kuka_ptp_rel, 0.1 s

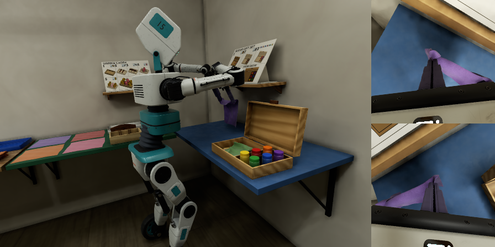R joints 96 25 -80 95 -110 97 -67, 563 -100 1052, 45 -8 -89, -65 -71 -27, 2. L joints 118 21 -110 88 -86 67 -88, 588 64 1051, 44 -7 -90, 37 -90 25, 2. Torso joints 356. Base. Camera -398 -1081 1234, 49 84 -23, 85 -51 -8

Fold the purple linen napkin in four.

R: PTP_REL {A1 -1.04, A2 0.36, A3 -0.64, A4 1.07, A5 -0.90, A6 -0.72, A7 0.88}
R: GRIP(0.0)
L: PTP_REL {A1 -0.72, A2 0.09, A3 -0.55, A4 0.96, A5 -1.14, A6 -0.86, A7 1.18}
L: GRIP(0.0)
